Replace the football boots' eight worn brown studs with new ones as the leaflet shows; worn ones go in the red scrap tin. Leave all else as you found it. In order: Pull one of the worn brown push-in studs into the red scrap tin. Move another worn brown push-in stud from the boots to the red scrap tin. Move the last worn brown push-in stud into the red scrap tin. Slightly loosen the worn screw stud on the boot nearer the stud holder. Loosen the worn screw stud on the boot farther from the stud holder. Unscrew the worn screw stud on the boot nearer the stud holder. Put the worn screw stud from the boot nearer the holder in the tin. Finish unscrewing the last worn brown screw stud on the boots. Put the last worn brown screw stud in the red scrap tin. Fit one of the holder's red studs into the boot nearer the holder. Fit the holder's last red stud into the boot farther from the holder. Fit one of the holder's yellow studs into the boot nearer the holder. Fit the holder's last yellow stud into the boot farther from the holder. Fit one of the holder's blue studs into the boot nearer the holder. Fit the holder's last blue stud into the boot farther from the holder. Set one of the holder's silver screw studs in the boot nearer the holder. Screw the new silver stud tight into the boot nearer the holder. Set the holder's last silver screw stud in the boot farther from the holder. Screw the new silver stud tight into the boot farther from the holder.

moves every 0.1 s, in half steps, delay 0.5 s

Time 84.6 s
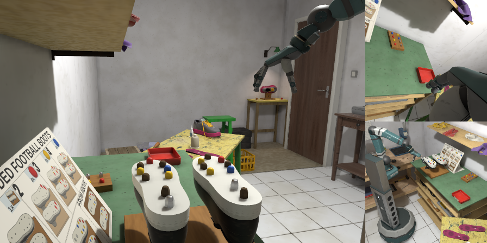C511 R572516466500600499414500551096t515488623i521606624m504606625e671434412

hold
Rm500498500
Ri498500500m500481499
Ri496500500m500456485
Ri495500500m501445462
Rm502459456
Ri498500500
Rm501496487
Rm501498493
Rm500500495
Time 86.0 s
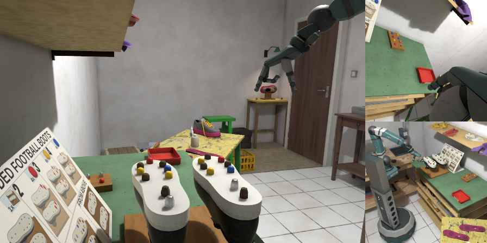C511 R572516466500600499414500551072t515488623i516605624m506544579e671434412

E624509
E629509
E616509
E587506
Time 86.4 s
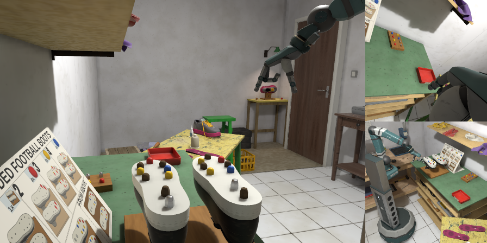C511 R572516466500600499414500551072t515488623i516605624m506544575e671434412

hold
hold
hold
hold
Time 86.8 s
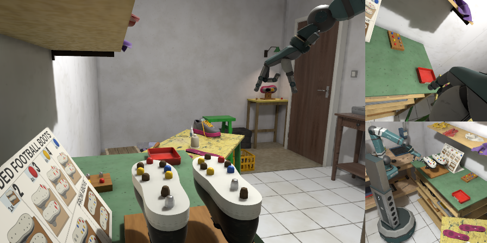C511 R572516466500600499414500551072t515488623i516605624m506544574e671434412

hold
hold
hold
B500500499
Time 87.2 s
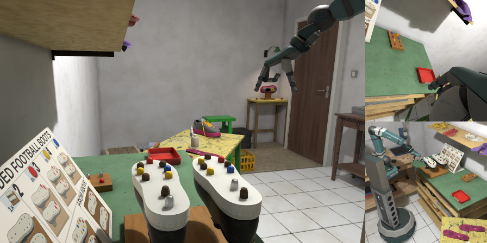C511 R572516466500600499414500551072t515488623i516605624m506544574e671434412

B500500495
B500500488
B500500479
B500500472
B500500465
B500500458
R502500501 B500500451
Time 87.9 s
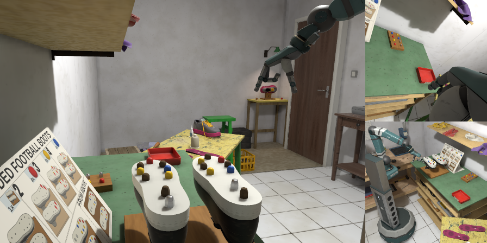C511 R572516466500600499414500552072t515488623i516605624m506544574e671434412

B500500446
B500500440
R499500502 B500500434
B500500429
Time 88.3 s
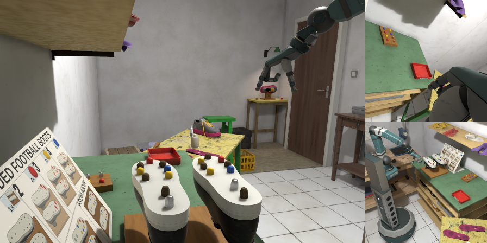C511 R575516473500600499418500558072t515488623i516605624m506544574e670434412

B500500425
B500500422
B500500418
B500500415
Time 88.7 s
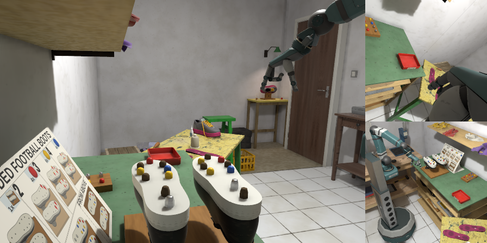C511 R583516487500600499428500570072t515488623i516605624m506544574e667434412

B500500414
R502500500 B500500412
B500500411
B500500411
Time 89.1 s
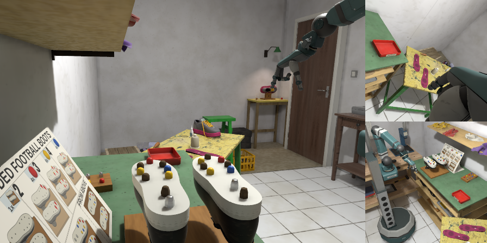C511 R597516504499600500445500583072t515488623i516605624m506544574e663434413

B500500413
B500500413
B500500416
B500500418
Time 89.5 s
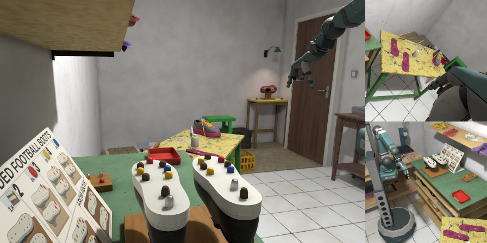C511 R618516519499600500467500594072t515488623i516605624m506544574e660434415

B500500421
B500500425
B500500430
B500500435
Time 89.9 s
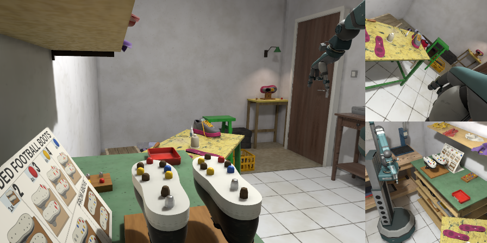C511 R642516529499600500492500600072t515488623i516605624m506544574e656434418

R500500500 B500500440
B500500446
B500500451
B500500458
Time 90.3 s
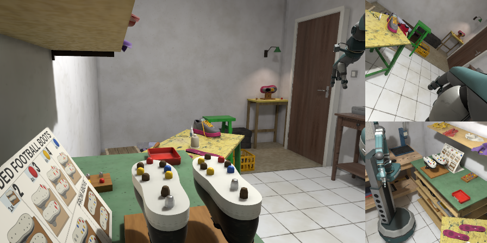C511 R663516533499600500512500599072t515488623i516605624m506544574e654434421

R500500500 B500500465
B500500473
B500500480
R500500500 B500500488
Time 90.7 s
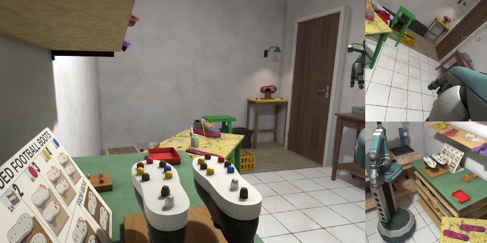C511 R684516532499600500532500595072t515488623i516605624m506544574e653434424

hold
B505500499
B514500500
R497500503 B524500500
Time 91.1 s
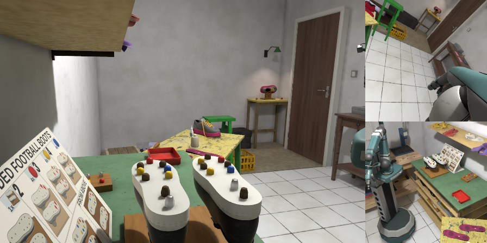C511 R694516530499600500542500591072t515488623i516605624m506544574e652434426

B534500501
B543500501
B551500501
B557500500
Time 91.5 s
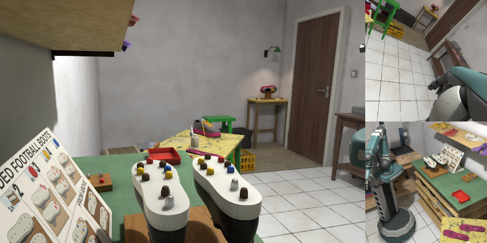C511 R697516529499600500544500590072t515488623i516605624m506544574e652434427

B563500500
B568500500
B571500501
B572500501
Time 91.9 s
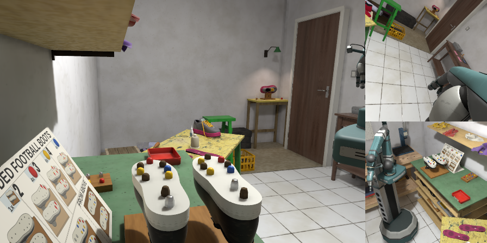C511 R689516537499600500544500590072t515488623i516605624m506544574e643434436

B572500500
B570500500
B567500500
B562500501
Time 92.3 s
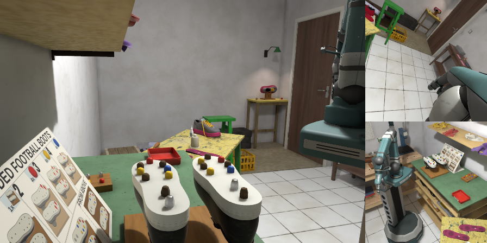C511 R670516558499600500544500590072t515488623i516605624m506544574e626434455

B557500500
B549500500
B541500500
B532500500
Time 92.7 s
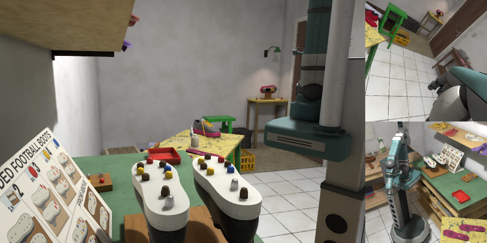C511 R650516580499600500544500590072t515488623i516605624m506544574e605434477

B523500500
B512500500
B503500502
B500500509
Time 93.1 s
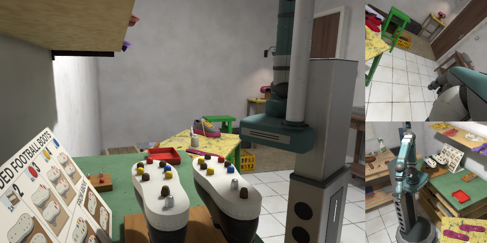C511 R633516598499600500543500590072t515488623i516605624m506544574e589434494

B499500518
B500500528
B500500537
B500500547
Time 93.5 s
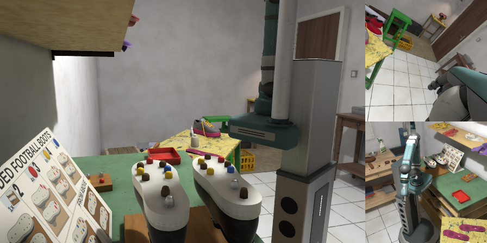C511 R626516606499600500543500590072t515488623i516605624m506544574e582434502

R497500500 B500500555
B500500562
B500500568
B500500573
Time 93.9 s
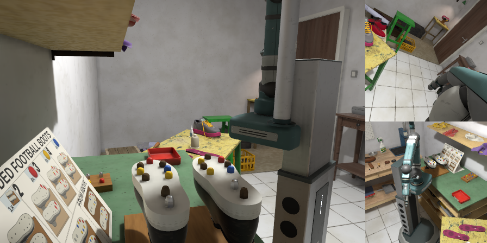C511 R622516606499600500539500592072t515488623i516605624m506544574e582434501

B500500578
B500500582
B500500584
B500500585
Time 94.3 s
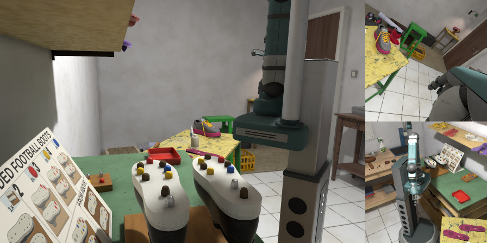C511 R606516609499600500525500597072t515488623i516605624m506544574e583434498

B500500586
B500500585
B500500582
B500500579
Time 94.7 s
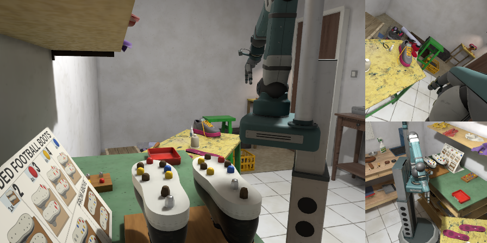C511 R583516607499600500503500600072t515488623i516605624m506544574e585434495

B500500575
B500500569
B500500562
B500500555
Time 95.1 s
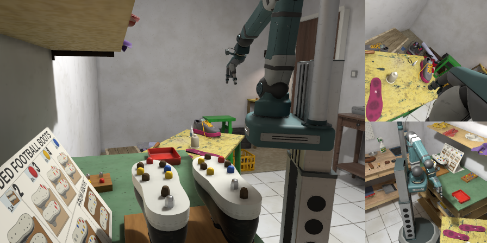C511 R559516600499600500478500598072t515488623i516605624m506544574e588434492

B500500548
B500500539
R500500500 B500500530
B500500520
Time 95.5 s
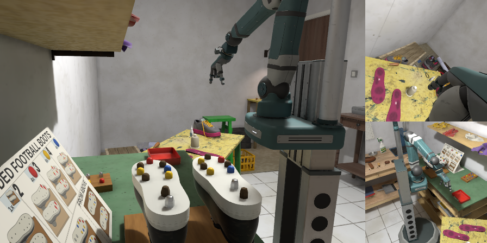C511 R539516589499600500458500591072t515488623i516605624m506544574e591434490

R499500502 B500500511
hold
hold
R500500500
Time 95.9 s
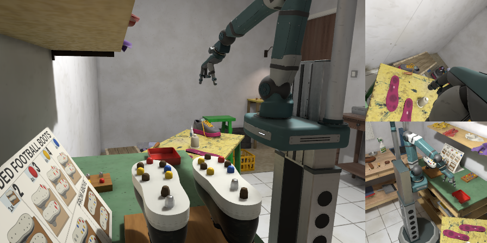C511 R528516580499600499445500584072t515488623i516605624m506544574e594434489

hold
hold
R485500489497500503500t500507502i499494502
R467498473494500506500t500512501i499489501
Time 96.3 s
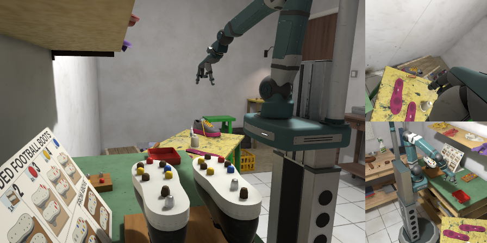C511 R525516577499600500442500581072t515488623i516605624m506544574e594434489

R449498457491500510500i500488501
R436496444488500511500t500510499i500489497
R427496431484500512500t500509494i500489489
R424496422481500513500t500512488i501487483
R425498412479500512500t500512484i501489486
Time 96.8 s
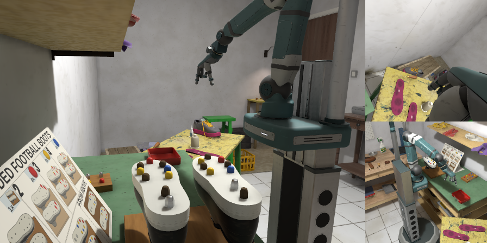C511 R523516576498600498442500582067t515491624i515602625m506544574e594434489

R427496406479500512500t501510487i502490492
R432494401477502512500t501512493i501490498
R437494399478502510500t501510497i500495499
R444496392477500507500i500495500
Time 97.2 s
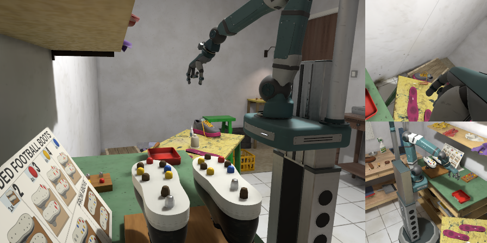C511 R510515564490599489442503581043t515506622i515584619m506544574e596434491

R449496390477500505500t500500499i501498499
R454496387478502504500t500505498i502490496m500500497
R460496387476502503500t500501500i500498500m501500500
R466496382477502501500t500502501m500500501
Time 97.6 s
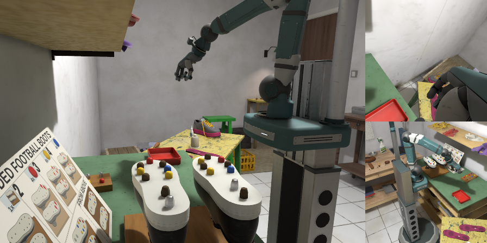C511 R496514546482595475442510581022t516521607i517570608m506544574e597434494

R472494380477502499500t501501500i500498501m500500501
R481494381478502497500t501510496i502489495m500500497
R488496379478502495500t500502499i500498499m500500499
R492496378479502493500t500498501i499505502m500500501
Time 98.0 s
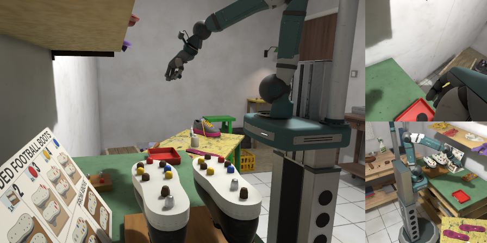C511 R486513524479590461442521579013t517526605i518564605m506544573e597434498

R498496378480502492500
R505498378482502490500
R513498376483502488500t500499501
R519498378483504486500
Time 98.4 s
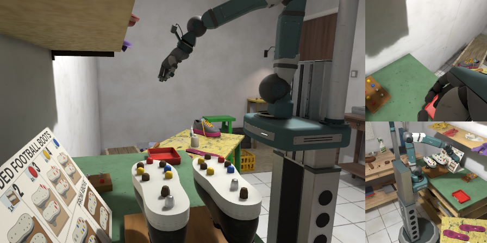C511 R480512501479583448444533576005t518532604i519559604m506544572e595433501

R525498380486504485500
R533500382488504484500
R539500382489504482500
R545500384492504479500
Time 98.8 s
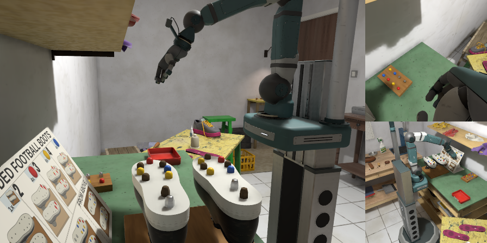C511 R480511480482577439447545572012t517528606i517566608m506544574e592433503

R548500385497506476500
R555504390501506475500
R561504393504506474500
R558504407508504475500
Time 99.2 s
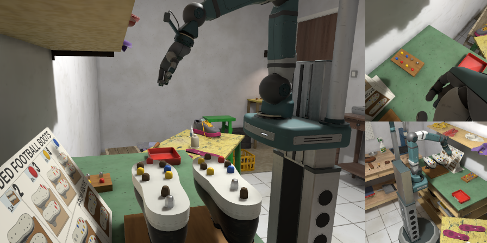C511 R485511454489572431455558568013t517528607i517566608m506544574e587433503

R554504422511504478500
R543504442512504483500
R533502460510502488500
R519500479506500494500
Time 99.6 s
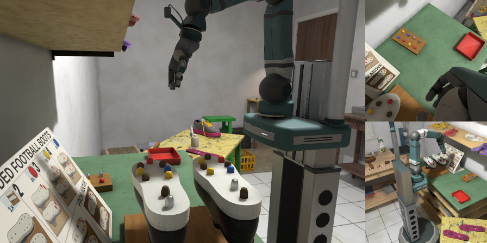C511 R495511432498572430469566569013t517528607i517566608m506544574e580433499

hold
R501500498500500500500
R500500500
hold
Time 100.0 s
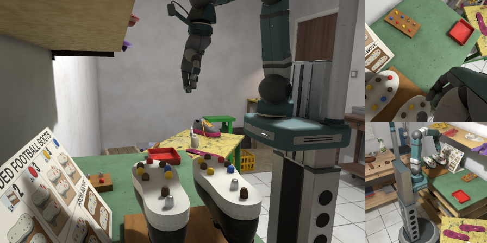C511 R505512418506576436481564574013t517528607i517566608m506544574e574434492

R502504501499494502500
R504508501499486504500
R504512501496478505500
R503516503496472507500
R503520503497468510500
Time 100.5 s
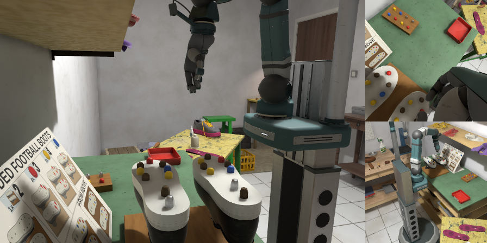C511 R506512416508577437482563575013t517528607i517566608m506544574e573435490

R504522501497466510500
R504522501496464511500
R506522502496464511500
R505522504498464512500
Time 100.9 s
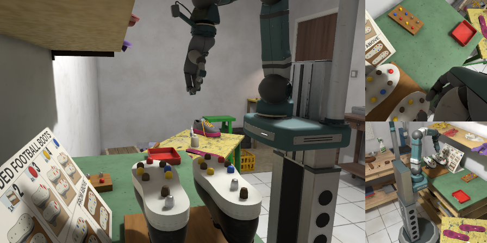C511 R507514416511577437474564573013t517528607i517566608m506544574e573434490

R505522504498464512500
R504522501498464514500
R504522501498464514500
R504522501500464515500
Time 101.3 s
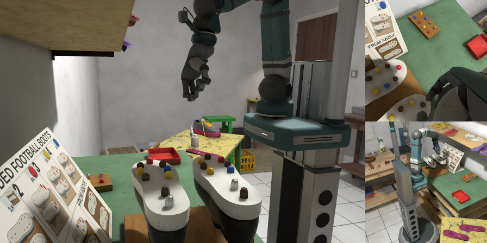C511 R508518416521576439453563562013t517528607i517566608m506544574e574434492

R504522501500464515500
R506522502502464515500
R506520502502466515500
R504520501502466515500
